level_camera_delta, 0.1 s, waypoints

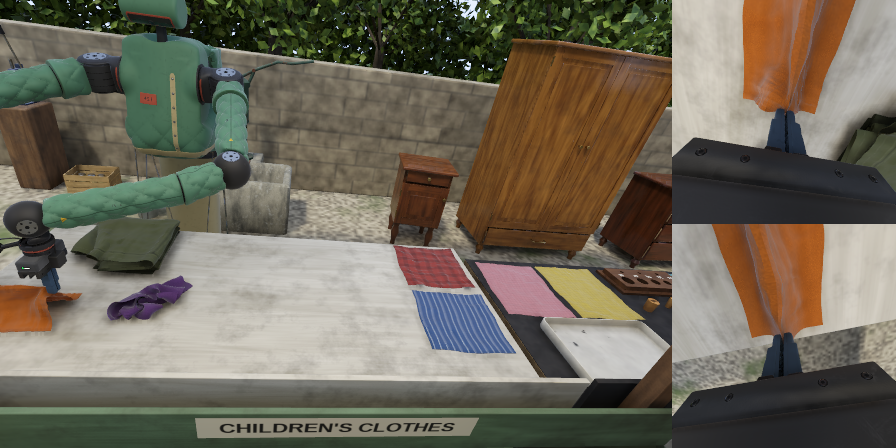R -894 682 691, 0 100 0, 9 0 -100, 2. L -673 681 712, 0 100 0, -9 0 100, 2. Base. Camera 1565, 6 48 87, 99 -12 0

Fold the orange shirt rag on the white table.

R503452500501500500498 L502451501500500500498 B500499500
